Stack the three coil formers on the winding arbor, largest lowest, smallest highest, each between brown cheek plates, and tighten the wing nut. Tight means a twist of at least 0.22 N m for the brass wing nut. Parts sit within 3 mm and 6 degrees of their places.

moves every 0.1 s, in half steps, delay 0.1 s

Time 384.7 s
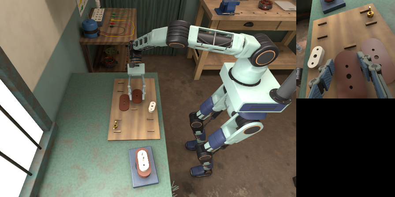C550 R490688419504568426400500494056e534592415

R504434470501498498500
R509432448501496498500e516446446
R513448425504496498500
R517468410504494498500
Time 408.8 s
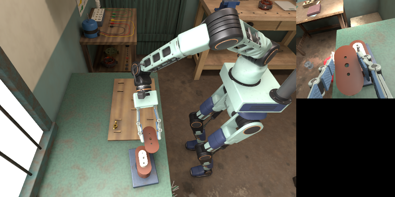C550 R506662342515559421402500482056e556563371

R498500499
R496500492
R491500480
R482502462500500497500
R477502447
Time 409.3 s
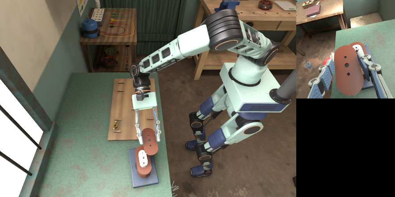C550 R505662338515559421402501482056e556563370

R473504441
R475504443500502500500
R484510463
R491516482500502500500
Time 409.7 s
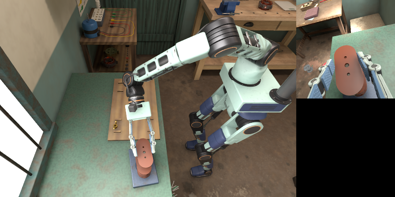C550 R500663326516559421402502482056e556567368

R498516496
R499512502
R499508502
R500508500
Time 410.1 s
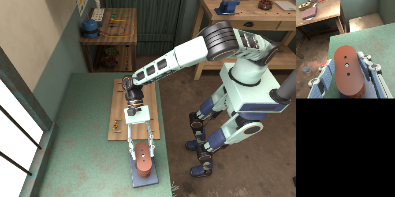C550 R499666325516559421402502483056e555570367

hold
hold
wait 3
R500502500
R500506500
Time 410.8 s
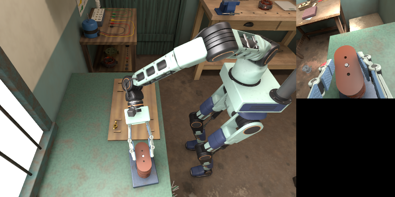C550 R499667325516559421402502482056e554571367

R500508500e501508493
R500508500499500502500
R500506500
R499506502
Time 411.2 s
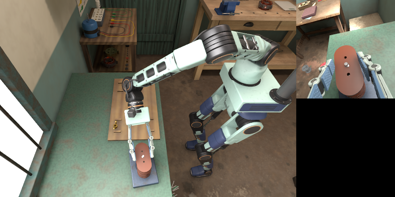C550 R499669325515559421402502482056e554572366

R500506500502498501500
R500508500
hold
hold
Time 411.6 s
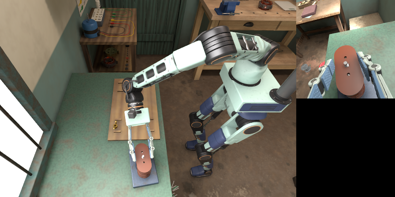C550 R499670325516559421402501481056e554573366

hold
R500500500499500502518
hold
R500500500500500500500
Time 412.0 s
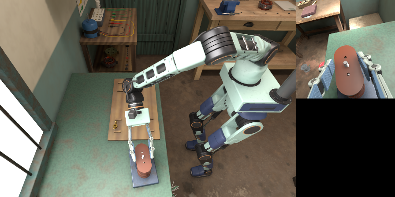C550 R499671325515559421402501482060e554573366

hold
hold
hold
R498496509
R495494522
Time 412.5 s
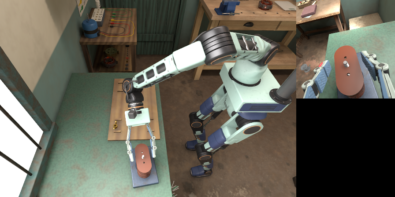C550 R499670325515559421402501481074e554573366

R491488542
R486486561500502500496
R475488578500508500500
R463494591503514500489
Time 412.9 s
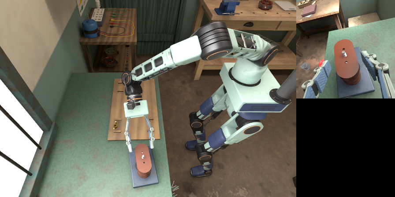C550 R496668336514559421401501483072e552572370

R452508595504520501500e476508535
R445520592504526501491
R440530588506530499500
R437532588507534501491
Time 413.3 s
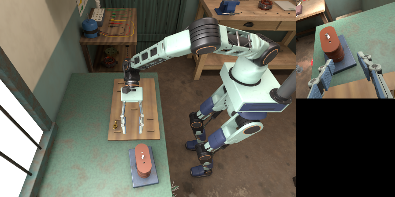C550 R486670356501562421400501500055e547573378

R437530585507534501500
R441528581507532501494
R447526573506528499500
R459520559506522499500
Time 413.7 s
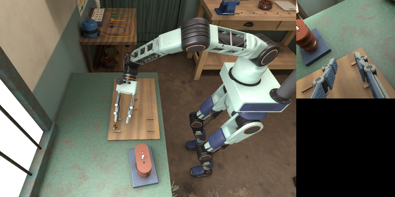C550 R472677375482565426403501524044e542577386

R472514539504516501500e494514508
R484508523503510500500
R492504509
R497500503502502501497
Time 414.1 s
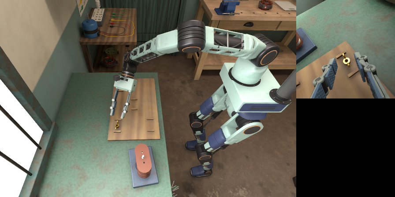C550 R467680383475567430406501534044e540580390

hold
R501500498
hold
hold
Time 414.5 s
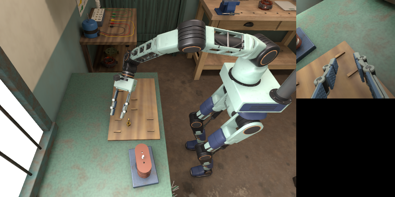C550 R467680383475567430406500534041e540580390

hold
hold
R506500502500498500500
R515500504
R530500507500496500500
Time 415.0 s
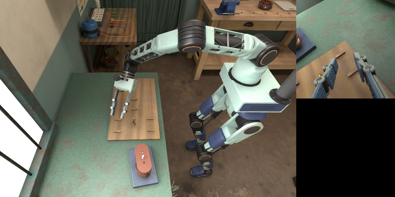C550 R468680383475567430406500534041e540580390

R544498510500494500500
R555498515500492500500
R565500515498490499500
R561500514498490499500
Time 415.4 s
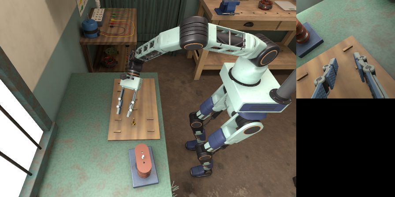C550 R475679385477567429405500531041e541576389

R549500512500492500500
R535500508500494500500
R522500505
Re498506496
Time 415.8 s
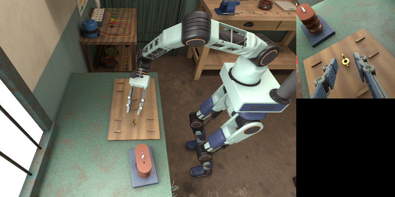C550 R487680388481567428403499525041e542573390

R502500501500498497500
hold
R500500500
hold
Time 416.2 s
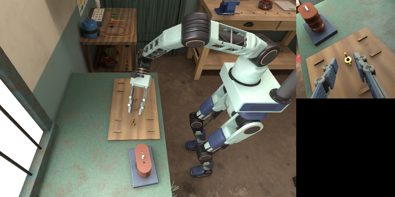C550 R489680388483567428403500524041e542574389

R499506494
R496512486
R494524476
R491534470
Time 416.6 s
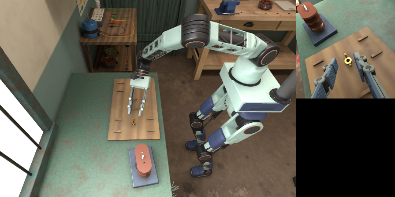C550 R488682386483567428403500523041e542575389

R492540472502500501500
R494542479
R498534490
R498520499
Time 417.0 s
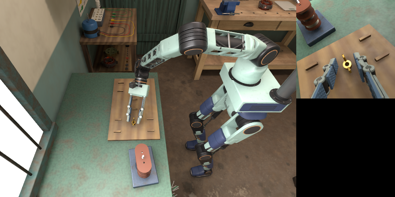C550 R487690381483567428403500523041e541580387

R500510500
hold
hold
R500500500500500500460
hold
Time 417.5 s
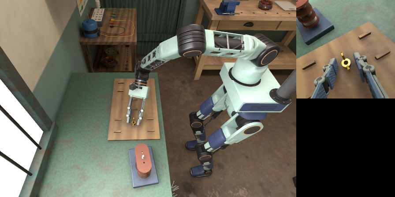C550 R487692381483567428403500523041e540582387

hold
hold
hold
hold
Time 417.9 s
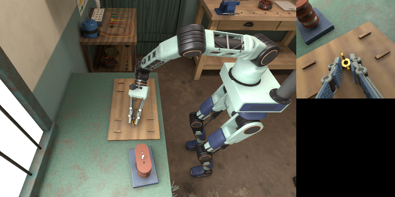C550 R487692381483567428403500523019e540582387

hold
hold
R500492500
R500480500
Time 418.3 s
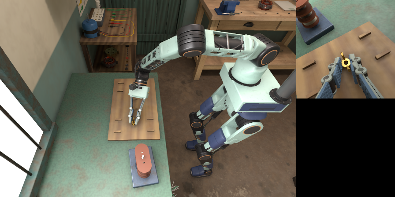C550 R487692381483567428403500523019e540582387

R501464496
R503450490500498500500
R506434477500492500500e524456481
R510428459498488499500e530454473
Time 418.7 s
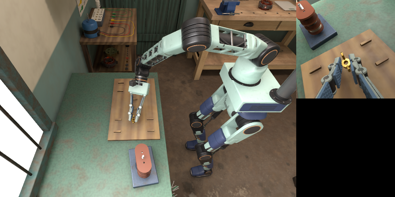C550 R487683379483567428403499522019e543576386

R518438437500484497500e532458467
R523452423500480500500e532466464
R526462412500476500500e531476463
R527470411498476499500e527486465
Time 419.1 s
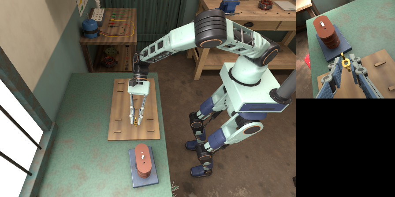C550 R491670365493567427400500509019e550567378

R526474412497476500500
R523476415497476500500
R522480430500480500500
R516484446500486500500
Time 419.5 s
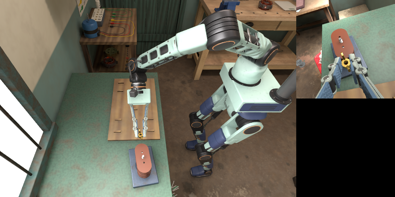C550 R497665346507567426400500491019e555564371

R511488462498492499500
R505494478498494499500
R503498490
hold
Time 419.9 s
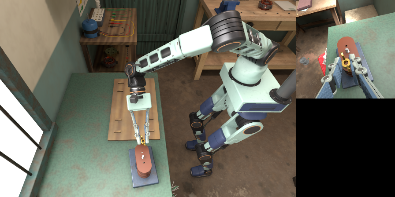C550 R499662338512567427401500485019e558563368

hold
hold
R499500492
R500500482502500501500
R501502467
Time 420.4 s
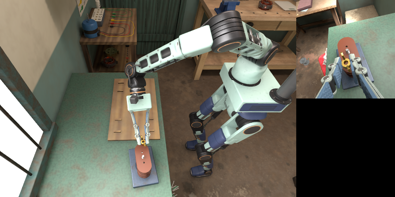C550 R499662337512567426401500485019e558563368

R501500454e514506477
R501504454
R499510460
R499512479
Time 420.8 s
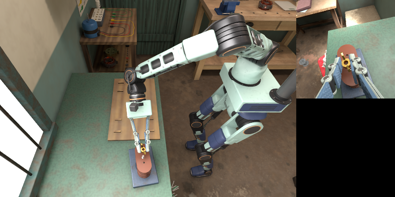C550 R499663330512567427401500485019e560564364

R501514493
R501512498
R500510500
R500508500
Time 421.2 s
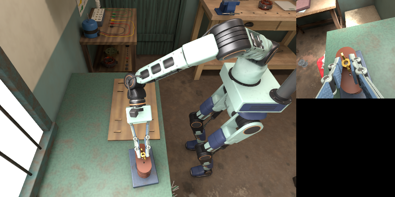C550 R499665326511567427401500485019e560566363

R500506500
hold
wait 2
R500502500
R500504500
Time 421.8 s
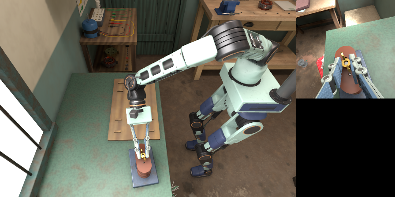C550 R499667325511567427401500485019e559567363

R500506500
hold
R500504500
R500506500
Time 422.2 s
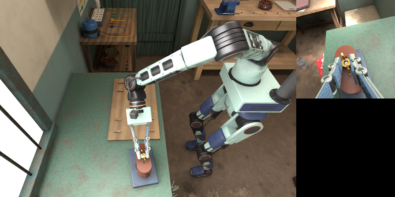C550 R499668325511567427401500485019e559567363

hold
hold
R500506500500500500524
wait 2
R500502500
